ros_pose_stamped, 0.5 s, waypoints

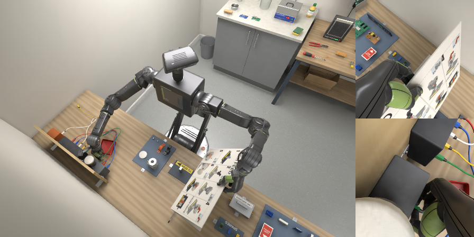R 632 -258 66, 21 51 -83, 2 -85 -52, 0, tips 16 37 106, 18 60 109, 6 45 63, -10 43 56, -22 42 52. L 414 504 404, 22 -66 -72, -49 -71 50, 0, tips 22 -46 121, 23 -59 124, 6 -52 122, -10 -43 56, -22 -42 51. Base. Camera 687 510 1364, -41 -33 -85, -56 83 -5
right_pose: {position: {x: 0.6323, y: -0.2584, z: 0.0659}, orientation: {x: -0.957, y: 0.019, z: -0.103, w: 0.271}}
right_gripper: {position: 0.0004}
right_thumb: {thumb_x: 0.0156, thumb_y: 0.0368, thumb_z: 0.1061}
right_index: {index_x: 0.0180, index_y: 0.0597, index_z: 0.1086}
right_middle: {middle_x: 0.0064, middle_y: 0.0447, middle_z: 0.0632}
right_ring: {ring_x: -0.0100, ring_y: 0.0432, ring_z: 0.0561}
right_little: {little_x: -0.0221, little_y: 0.0416, little_z: 0.0516}
left_pose: {position: {x: 0.4137, y: 0.5036, z: 0.4035}, orientation: {x: 0.904, y: -0.203, z: 0.196, w: 0.321}}
left_gripper: {position: 0.0000}
left_thumb: {thumb_x: 0.0216, thumb_y: -0.0456, thumb_z: 0.1207}
left_index: {index_x: 0.0225, index_y: -0.0588, index_z: 0.1240}
left_middle: {middle_x: 0.0061, middle_y: -0.0519, middle_z: 0.1218}
left_ring: {ring_x: -0.0101, ring_y: -0.0433, ring_z: 0.0560}
left_little: {little_x: -0.0220, little_y: -0.0419, little_z: 0.0511}
base: {forward: 0.0000, left: 0.0000, turn_left: 0.000}

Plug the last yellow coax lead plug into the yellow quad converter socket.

right_pose: {position: {x: 0.6228, y: -0.2644, z: 0.0766}, orientation: {x: -0.957, y: 0.018, z: -0.102, w: 0.271}}
right_gripper: {position: 0.0145}
right_thumb: {thumb_x: 0.0168, thumb_y: 0.0262, thumb_z: 0.1062}
right_index: {index_x: 0.0169, index_y: 0.0678, index_z: 0.1076}
right_middle: {middle_x: 0.0064, middle_y: 0.0433, middle_z: 0.0724}
right_ring: {ring_x: -0.0100, ring_y: 0.0402, ring_z: 0.0627}
right_little: {little_x: -0.0214, little_y: 0.0399, little_z: 0.0571}
left_pose: {position: {x: 0.4144, y: 0.5042, z: 0.4039}, orientation: {x: 0.903, y: -0.202, z: 0.196, w: 0.324}}
left_thumb: {thumb_x: 0.0182, thumb_y: -0.0861, thumb_z: 0.0873}
left_index: {index_x: 0.0189, index_y: -0.0330, index_z: 0.1101}
left_middle: {middle_x: 0.0040, middle_y: -0.0343, middle_z: 0.1100}
left_ring: {ring_x: -0.0101, ring_y: -0.0439, ring_z: 0.0564}
left_little: {little_x: -0.0214, little_y: -0.0411, little_z: 0.0518}
base: {forward: 0.0003, left: 0.0000, turn_left: 0.000}
